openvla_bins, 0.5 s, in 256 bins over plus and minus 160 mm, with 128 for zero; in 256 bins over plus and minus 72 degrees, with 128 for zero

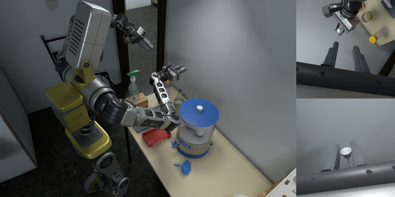R 215 -186 1319, 84 -37 40, 54 56 -63, 25. L 5 -292 1227, 71 57 41, -57 12 81, 32. Base. Camera 1151, -1 -73 -68

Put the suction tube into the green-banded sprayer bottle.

128 148 145 128 128 128 50 128 128 128 128 128 128 74 128 128 128
